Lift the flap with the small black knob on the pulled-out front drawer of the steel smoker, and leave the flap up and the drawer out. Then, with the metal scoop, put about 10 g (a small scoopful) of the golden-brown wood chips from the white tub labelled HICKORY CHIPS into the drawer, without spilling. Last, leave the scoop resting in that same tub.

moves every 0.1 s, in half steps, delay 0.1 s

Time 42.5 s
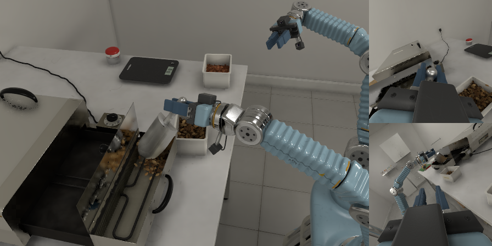C541 R570648512443508418426538555027e658662505 L485640430415510551550548572025e600663363

hold
hold
hold
hold
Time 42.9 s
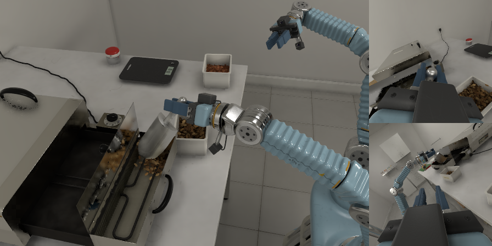C541 R570648512443508418426538555027e658662505 L485640430415510551550548572025e600663363

hold
hold
hold
hold
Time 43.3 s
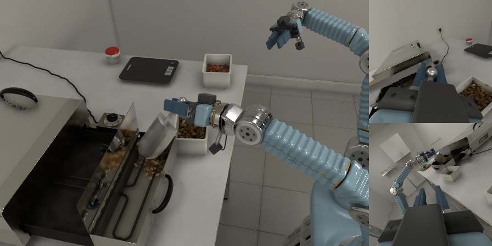C541 R570648512443508418426538555027e658662505 L485640430415510551550548572025e600663363

hold
hold
hold
hold
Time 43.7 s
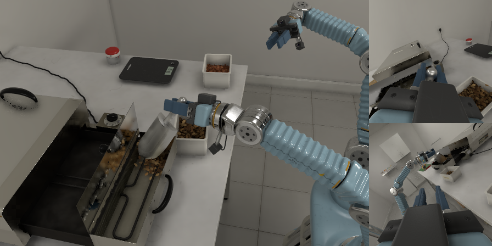C541 R570648512443508418426538555027e658662505 L485640430415510551550548572025e600663363

hold
hold
hold
hold
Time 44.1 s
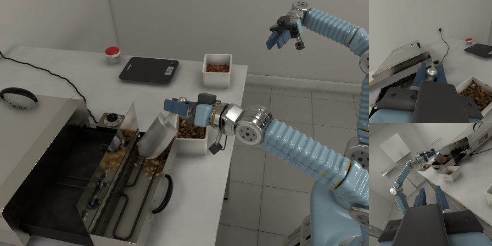C541 R570648512443508418426538555027e658662505 L485640430415510551550548572025e600663363

hold
hold
hold
hold
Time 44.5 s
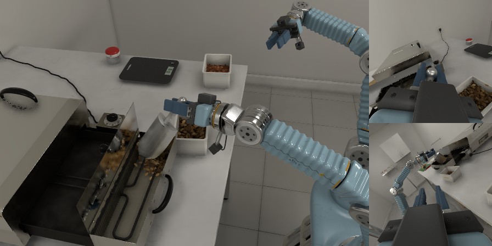C541 R570648512443508418426538555027e658662505 L485640430415510551550548572025e600663363

hold
hold
hold
hold
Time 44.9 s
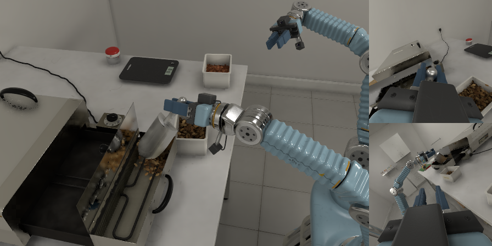C541 R570648512443508418426538555027e658662505 L485640430415510551550548572025e600663363

hold
hold
hold
hold
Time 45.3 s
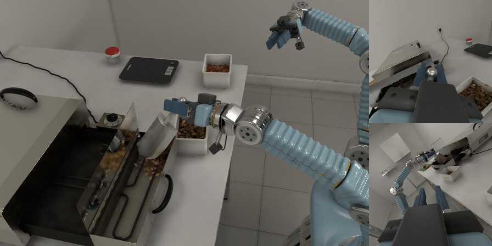C541 R570648512443508418426538555027e658662505 L485640430415510551550548572025e600663363

hold
hold
hold
hold
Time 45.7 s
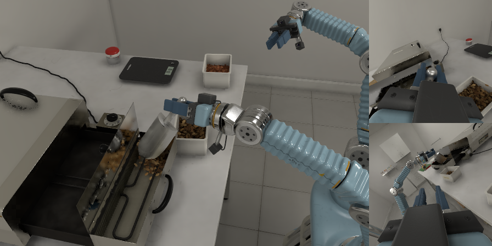C541 R570648512443508418426538555027e658662505 L485640430415510551550548572025e600663363

hold
hold
hold
hold
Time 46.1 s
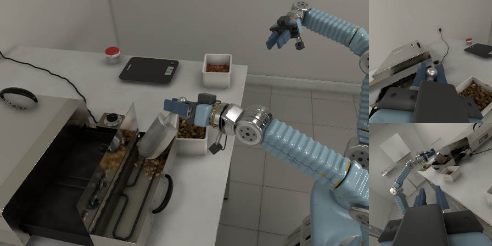C541 R570648512443508418426538555027e658662505 L485640430415510551550548572025e600663363

hold
hold
hold
hold
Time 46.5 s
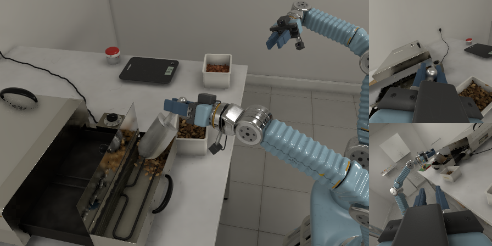C541 R570648512443508418426538555027e658662505 L485640430415510551550548572025e600663363

hold
hold
hold
hold
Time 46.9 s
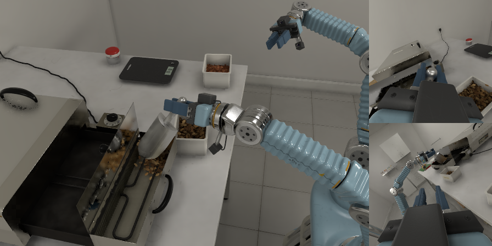C541 R570648512443508418426538555027e658662505 L485640430415510551550548572025e600663363

hold
hold
hold
hold
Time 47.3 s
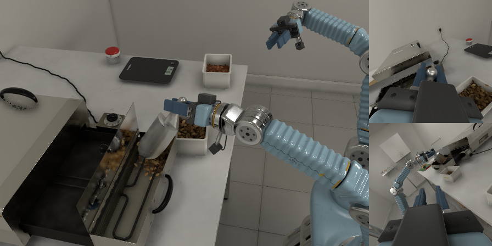C541 R570648512443508418426538555027e658662505 L485640430415510551550548572025e600663363

hold
hold
hold
hold
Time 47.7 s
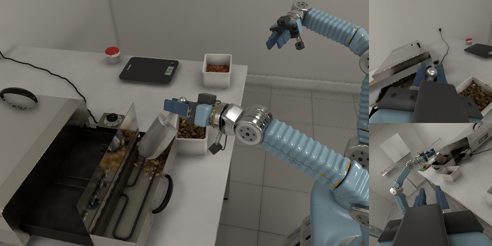C541 R570648512443508418426538555027e658662505 L485640430415510551550548572025e600663363

hold
hold
hold
hold
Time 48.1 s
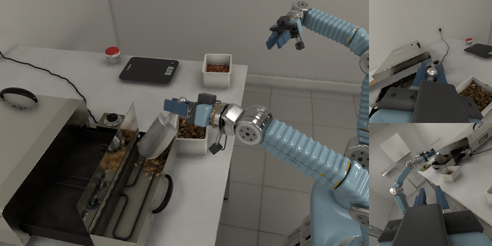C541 R570648512443508418426538555027e658662505 L485640430415510551550548572025e600663363

hold
hold
hold
hold
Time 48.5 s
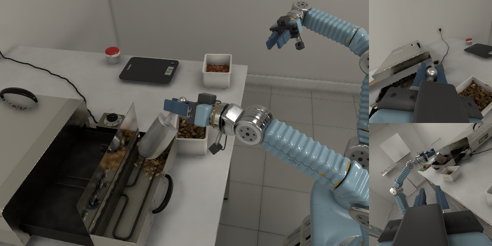C541 R570648512443508418426538555027e658662505 L485640430415510551550548572025e600663363

hold
hold
hold
hold
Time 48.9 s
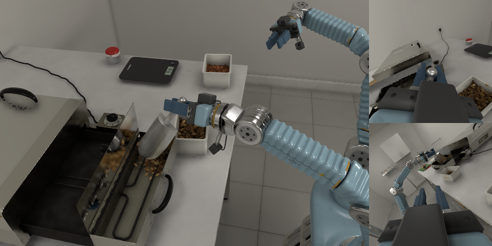C541 R570648512443508418426538555027e658662505 L485640430415510551550548572025e600663363

hold
hold
hold
hold
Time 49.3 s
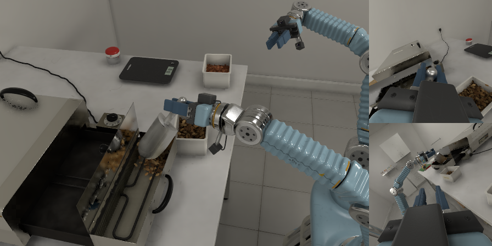C541 R570648512443508418426538555027e658662505 L485640430415510551550548572025e600663363

hold
hold
hold
hold
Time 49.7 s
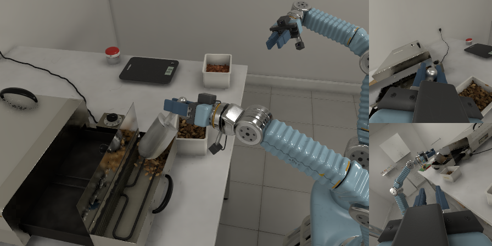C541 R570648512443508418426538555027e658662505 L485640430415510551550548572025e600663363

hold
hold
hold
hold
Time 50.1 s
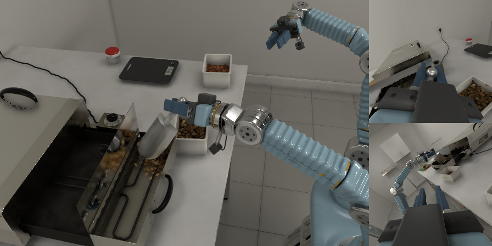C541 R570648512443508418426538555027e658662505 L485640430415510551550548572025e600663363

hold
hold
hold
hold
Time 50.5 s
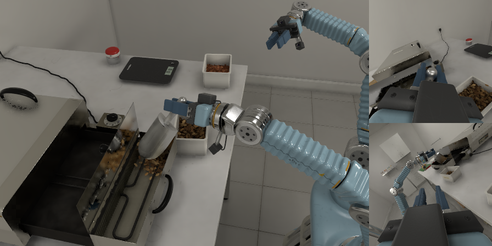C541 R570648512443508418426538555027e658662505 L485640430415510551550548572025e600663363

hold
hold
hold
hold
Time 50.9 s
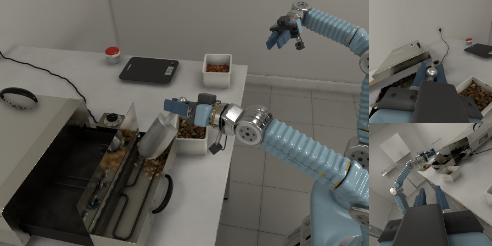C541 R570648512443508418426538555027e658662505 L485640430415510551550548572025e600663363

hold
hold
hold
hold
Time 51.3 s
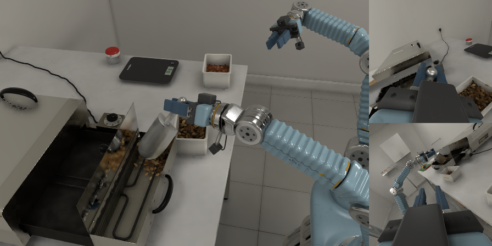C541 R570648512443508418426538555027e658662505 L485640430415510551550548572025e600663363

hold
hold
hold
hold
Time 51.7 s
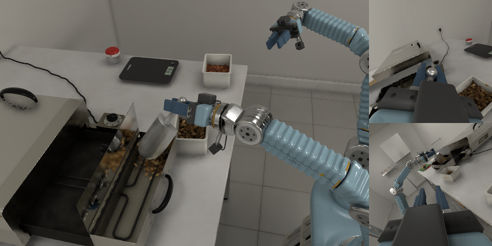C541 R570648512443508418426538555027e658662505 L485640430415510551550548572025e600663363

hold
hold
hold
hold
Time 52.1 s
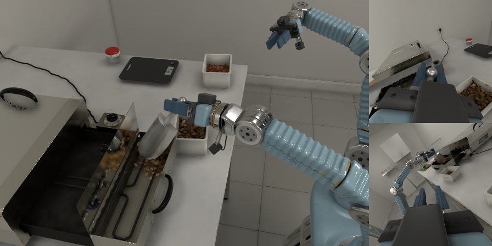C541 R570648512443508418426538555027e658662505 L485640430415510551550548572025e600663363

hold
hold
hold
hold
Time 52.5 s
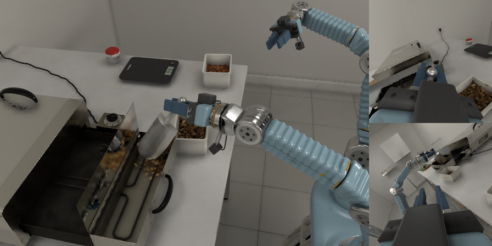C541 R570648512443508418426538555027e658662505 L485640430415510551550548572025e600663363

hold
hold
hold
hold
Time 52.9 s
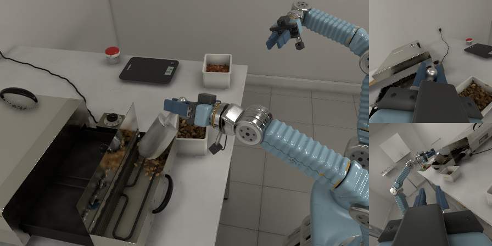C541 R570648512443508418426538555027e658662505 L485640430415510551550548572025e600663363

hold
hold
hold
hold
